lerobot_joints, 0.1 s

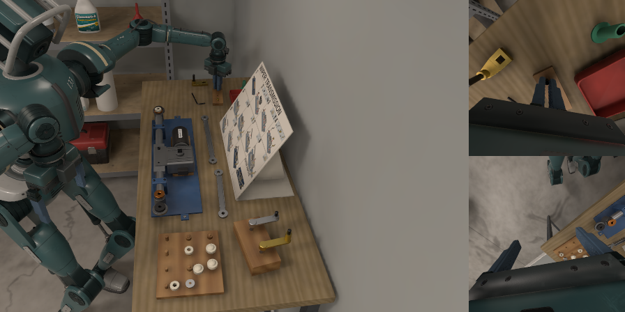R joints 114 63 -80 119 -64 111 -118, 339 -261 257, -1 0 -100, 0 100 0, 110. L joints 74 93 -84 67 94 -81 -131, 314 688 33, 0 0 -100, 96 -26 0, 9. Torso joints 369. Base. Camera 897 -712 928, -25 72 -65, 93 36 4
{"right_j1.pos": 113.7, "right_j2.pos": 62.9, "right_j3.pos": -80.2, "right_j4.pos": 119.1, "right_j5.pos": -64.0, "right_j6.pos": 111.2, "right_j7.pos": -117.9, "right_grip.pos": 100, "left_j1.pos": 74.3, "left_j2.pos": 92.7, "left_j3.pos": -83.9, "left_j4.pos": 67.1, "left_j5.pos": 94.3, "left_j6.pos": -81.4, "left_j7.pos": -131.1, "left_grip.pos": 8, "t1.pos": 368.8, "forward.pos": 0.0, "left.pos": 0.0, "turn_left.pos": 0.0}

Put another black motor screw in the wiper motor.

{"right_j1.pos": 113.7, "right_j2.pos": 63.0, "right_j3.pos": -80.2, "right_j4.pos": 119.2, "right_j5.pos": -64.0, "right_j6.pos": 111.2, "right_j7.pos": -117.9, "right_grip.pos": 100, "left_j1.pos": 75.7, "left_j2.pos": 93.3, "left_j3.pos": -81.4, "left_j4.pos": 68.1, "left_j5.pos": 92.7, "left_j6.pos": -85.0, "left_j7.pos": -130.1, "left_grip.pos": 0, "t1.pos": 368.9, "forward.pos": 0.1, "left.pos": -0.1, "turn_left.pos": 0.0}
